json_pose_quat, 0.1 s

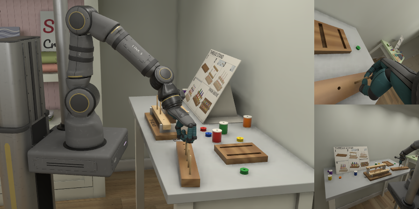R 416 -103 65, 0 1 -100, 70 -71 -1, 0, tips 14 30 90, 16 45 92, 5 36 60. Base. Camera 455 -1139 465, -12 96 -26, 99 12 0
{"arm": {"position": [0.416, -0.103, 0.065], "rotation": [0.004, -0.925, -0.380, -0.001], "gripper": 0.000, "thumb": [0.014, 0.030, 0.090], "index": [0.016, 0.045, 0.092], "middle": [0.005, 0.036, 0.060]}, "base": [0.000, 0.000, 0.000]}

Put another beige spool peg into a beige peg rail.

{"arm": {"thumb": [0.015, 0.031, 0.090], "index": [0.016, 0.044, 0.091]}}
